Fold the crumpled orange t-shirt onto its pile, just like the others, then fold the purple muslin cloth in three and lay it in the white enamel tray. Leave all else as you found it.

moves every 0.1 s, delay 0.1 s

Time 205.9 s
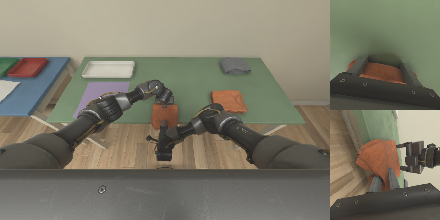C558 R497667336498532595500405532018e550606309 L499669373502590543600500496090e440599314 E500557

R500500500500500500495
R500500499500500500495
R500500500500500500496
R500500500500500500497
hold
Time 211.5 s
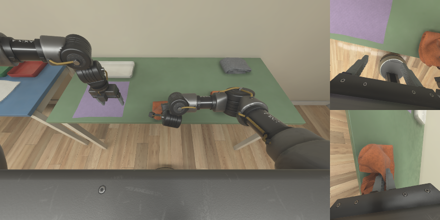C558 R497652350484574566482432571007e570592320 L430626341500600506600500500090e379534312 E500557

R501484513483499496500e490462518
R502484512483499495500e489459517
R501483511483500495500e488459515
R502483510484500496500e488461512
R502486507487500497500e490470508
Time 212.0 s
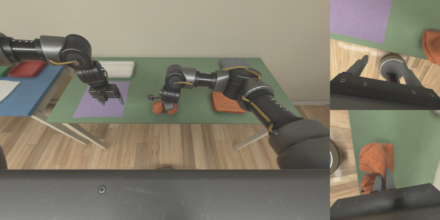C558 R498643356489591541477458587007e566574327 L430626340500600506600500500090e380534312 E500557

R501490505490500498500e492479505
Re495487503
R500498501
hold
hold
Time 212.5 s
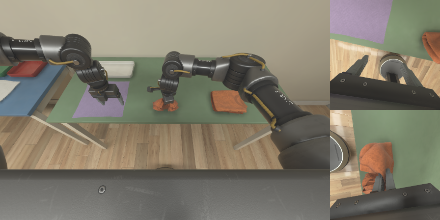C558 R499639358492595531476468592007e563564330 L430626340500600505600500500090e380534312 E500557

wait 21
R501499500499500500500
R502492501496502499500
R503484503494505499500e493478503
R504475506491508498500e490464504
R505471507488510498500e488457503
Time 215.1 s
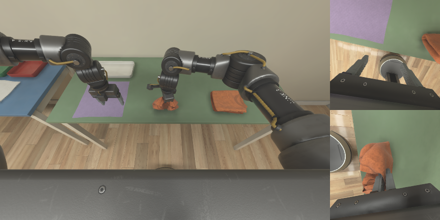C558 R499637359493596526478473594007e561561331 L430626340500600505600500500090e379534312 E500557

R508473506486512498500e486461502
R509476505487512498500e487468500
R511481505490514499500e492476499
R512486504494515500500e499481499
R514490503495516501500e507486500
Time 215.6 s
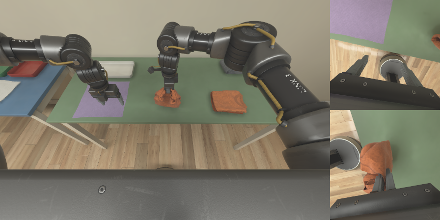C558 R503624362500600507498493600007e556543331 L430626341500600506600500500090e380534312 E500557

R516490504496517501500e511487500
R519491504496517501500e512485499
R520493503495517501500e514488499
R520492502495517501500e515489499
R521493502496517501500e516489499
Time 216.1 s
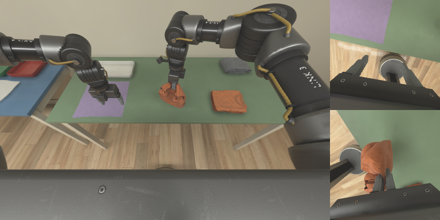C558 R512619364499600499528501596007e561535331 L430625340500600505600500500090e380534312 E500557

R521496501496517501500e516492499
R521497501496517502500e519491498
R519498500496516503500e521494498
R519498500496516504500e524494497
R519499501497517505500e528495496
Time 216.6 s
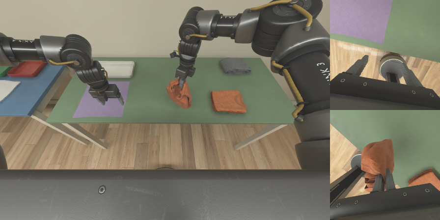C558 R522617365494600493555509583007e570531330 L430626340500600505600500500090e380534312 E500557

R519499500497517505500
R519499500497517505500
R519499500497516506500
R520499501497516506500
R520499501497516506500
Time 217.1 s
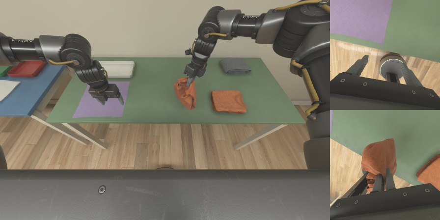C558 R532617365483598491575519563007e585531328 L430626341500600506600500500090e380534312 E500557

R520499501497517505500
R520499500497517505500
R520499500497516505500
R521499500497516505500
R521499500497516506500
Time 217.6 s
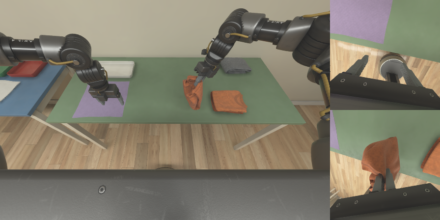C558 R542616366471595492588530538007e600536324 L430626341500600506600500500090e380534312 E500557

R522499500497517506500
R522499500497517505500
R521499500497516505500
R517499500498512504500
R512500500498508503500
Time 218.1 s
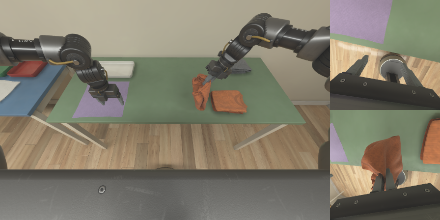C558 R553616366461592497591539509007e615540317 L430626341500600505600500500090e379534312 E500557

R505499500499505502500
R501499500
hold
hold
hold
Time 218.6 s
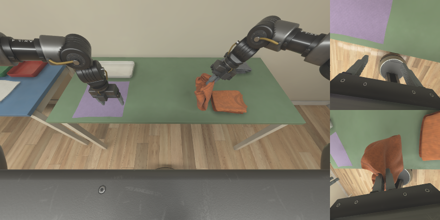C558 R556616366458591499591542501007e618542315 L430626340500600505600500500090e380534312 E500557

hold
hold
hold
hold
R500500498 B501500500
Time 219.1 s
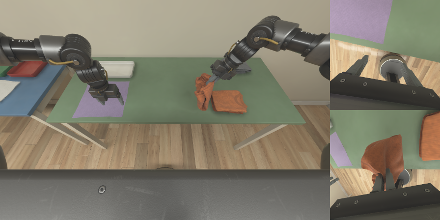C558 R556616366458591499591542501007e618541315 L430626340500600505600500500090e380534312 E500557

R500500497 B503500500
R500500496 B504500500
R500500496 B505500500
R500500494 B506500500
R500499492 B507500500
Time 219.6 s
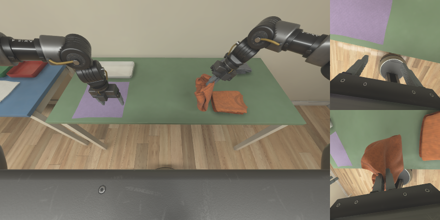C558 R556616364458591499591542501007e619542314 L430626340500600506600500500090e380534312 E500557

R501500491 B508500500
R500500491 B509500500
R500500490 B511500500
R500500489 B512500500
R500500488 B512500500
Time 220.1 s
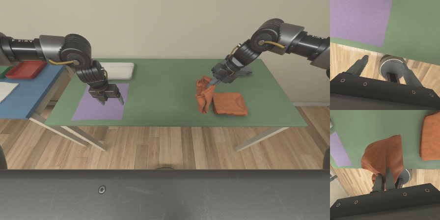C558 R556616361458591499591542501007e623542312 L430626341500600506600500500090e379534313 E500557

R500500487 B513500500
R500499485 B514500500
R500499485 B515500500
R500500485e509498493 B515500500
R500500484 B516500500
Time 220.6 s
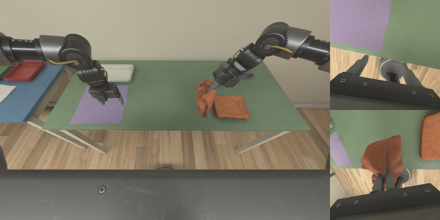C558 R557616353458591500591542501007e627543308 L430626341500600506600500500090e380534313 E500557

R500500483 B517500500
R500500482 B518500500
R500500483 B517500499
R500500483 B517500499
R500499481 B518500500
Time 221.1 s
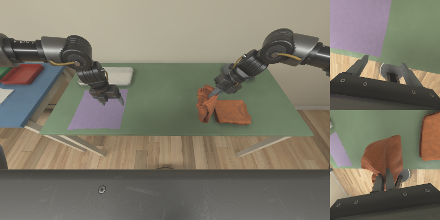C558 R557617344458591499591542501007e631544304 L430627340500600505600500500090e380535312 E500557

R500499481 B518500500
R500500482 L500500500 B518500500
R500500482 B518500500
R500500483 B518500500
R500500483 B517500500
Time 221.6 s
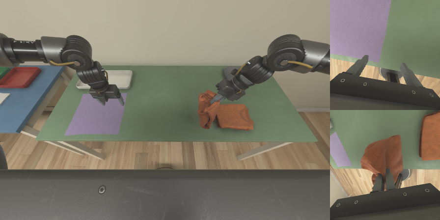C558 R557617335458591500591542501007e635545300 L430627340500600505600500500090e380535312 E500557

R500500483 B517500500
R500499483 B516500500
R500499483 B516500500
R500500484 B515500500
R500500485 B515500500
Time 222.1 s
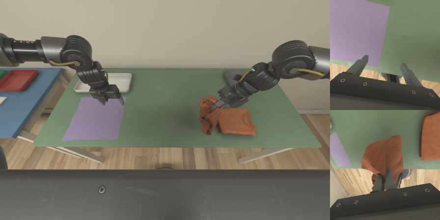C558 R557617326458591499591542501007e638545296 L430627340500600505600500500090e380535312 E500557

R500499486e504497494 B515500500
R499499486 B514500500
R499500487 B513500500
R500500488 B511500500
R501499489 B511500500
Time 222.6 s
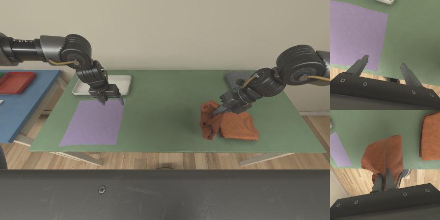C558 R557616319458591499591542501007e641544293 L430626340500600505600500500090e380534312 E500557

R500499490 B510500500
R500500491 B509500500
R500500492 B507500500
R500500493 B506500500
R500499494 B505500500
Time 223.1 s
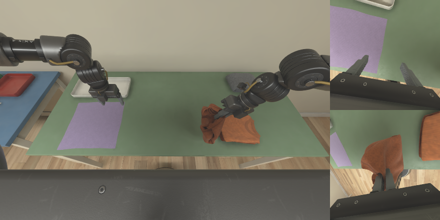C558 R557616314458591499591542501007e642545291 L430626340500600505600500500090e380534313 E500557

R500499496 B504500500
R500500498 B503500500
R500500498
hold
hold
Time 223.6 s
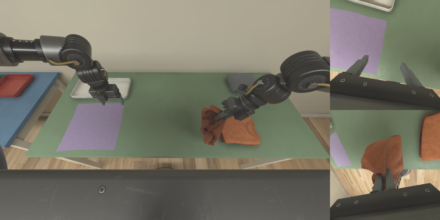C558 R557616312458591499591542501007e643545290 L430626340500600505600500500090e380534312 E500557

hold
hold
hold
hold
hold
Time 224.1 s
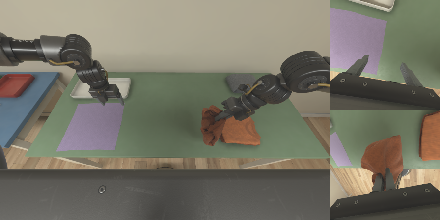C558 R557616312458591499591542501007e643545291 L430626340500600506600500500090e380534312 E500557

hold
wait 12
R504501501500500504500
R509502503500500508500
R516504504500501512500
R520504506500501514500
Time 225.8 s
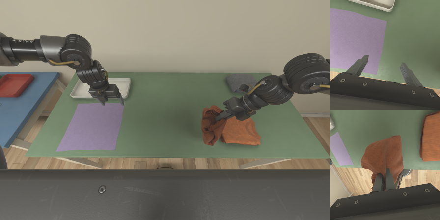C558 R559616313453588499588547501007e646546286 L431626340500600505600500500090e380534312 E500557

R522505506500500516500
R521504507500500516500
R520504507500500516500
R520504507500501516500
R521504507500501516500
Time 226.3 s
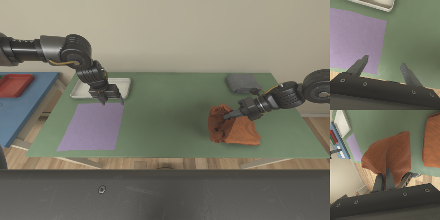C558 R569619316432573499573568501007e654551269 L430626340500600506600500500090e379534312 E500557

R522504507500501516500
R522503507500500516500
R521503506500500516500
R516502505500500513500
R511502504500500509500
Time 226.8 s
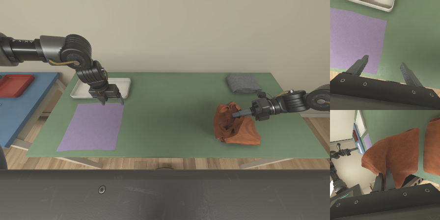C558 R580621320414551499551586500006e655554262 L430626340500600506600500500090e379534312 E500557

R505501502
hold
R500499500
hold
hold
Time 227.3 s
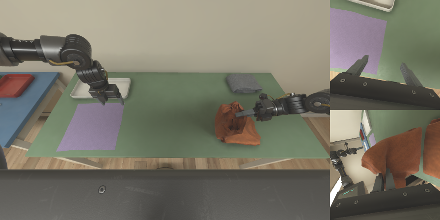C558 R583621321410544499544590500006e655556263 L430626340500600506600500500090e380534312 E500557

hold
hold
hold
hold
hold
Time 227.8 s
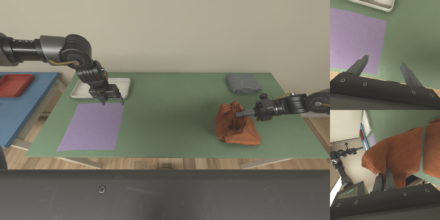C558 R583621321410544499544590500006e655556263 L430626340500600506600500500090e380534312 E500557

hold
hold
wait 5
R504503498
R510506496
R516509495
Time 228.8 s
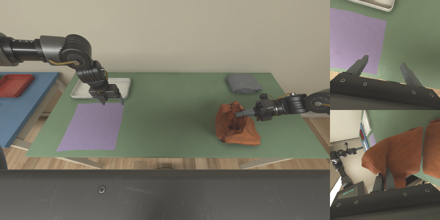C558 R584622321410544499544590500006e655556263 L430626340500600506600500500090e380534312 E500557

R520511496
R522512498
R522512499
R522512499
R521513499
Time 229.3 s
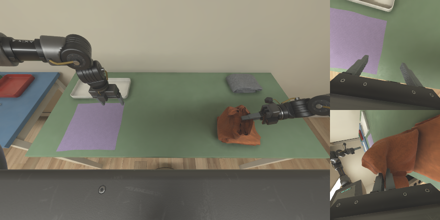C558 R594627319410544499544590500006e655556262 L430626340500600506600500500090e379534312 E500557

R521514499
R521514499
R521515499
R520516500
R519517500
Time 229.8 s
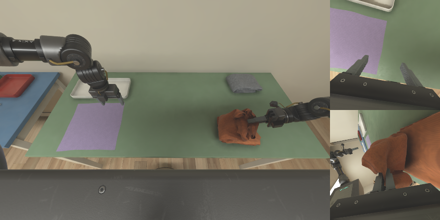C558 R605634319410544499544590500006e654559266 L430626340500600506600500500090e380534312 E500557

R519517499
R517517499
R517518499
R515520500
R514521499
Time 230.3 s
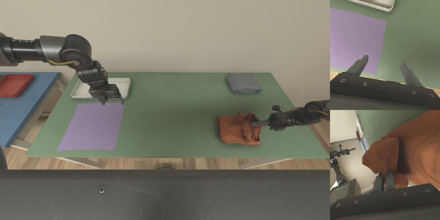C558 R615644319410544499544590500006e650563273 L430626340500600506600500500090e380534312 E500557

R514522499
R513521499
R510517499
R506513500
R503507500
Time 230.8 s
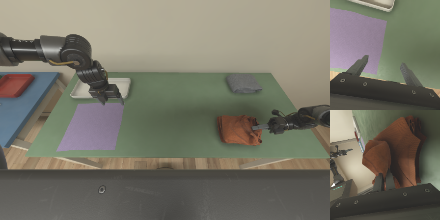C558 R621654318410544499544590500006e645571279 L430626340500600506600500500090e380534312 E500557

hold
hold
hold
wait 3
R500499500500500500522
R500500500
